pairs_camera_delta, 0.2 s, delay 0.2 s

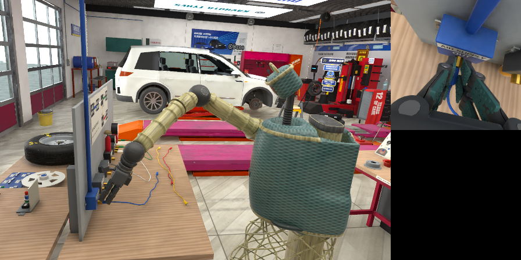R -374 284 1168, -53 83 14, -16 -27 95, 12. Base. Camera 725, 6 -96 -26

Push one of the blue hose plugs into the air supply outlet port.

position x=+1 y=+0 z=+0 grip=+12 | base forward=+0 left=+0 turn_left=+0.0
